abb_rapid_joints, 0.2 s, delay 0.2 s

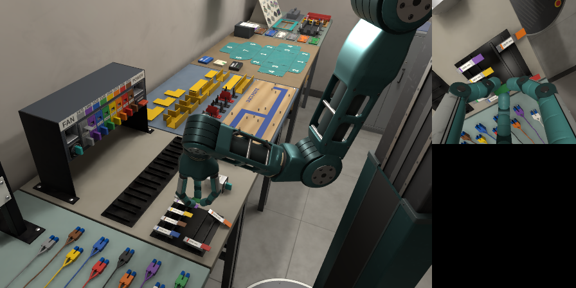R joints -6 2 113 -42 -113 -105, 374 -29 104, -3 3 -100, -5 100 4, 13, tips 0 -14 152, 11 7 151, -14 8 152. Torso joints 811. Base. Camera 395 551 684, -8 -81 -58, -100 4 7
MoveAbsJ [-6.4,2.1,113.2,-41.7,-112.9,-104.9], vmax, fine, tool0;
g_MoveTo 12.7;
Set_thumb [0.0,-14.5,152.3];
Set_index [11.5,6.6,151.4];
Set_middle [-14.0,8.1,152.2];
Set_torso [811.2];
Set_base [0.0,0.0,0.0];

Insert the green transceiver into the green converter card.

MoveAbsJ [5.7,13.5,106.4,-41.2,-108.6,-116.8], vmax, fine, tool0;
g_MoveTo 0.4;
Set_thumb [0.0,-9.8,150.5];
Set_index [8.4,4.6,149.7];
Set_middle [-8.8,4.5,149.1];
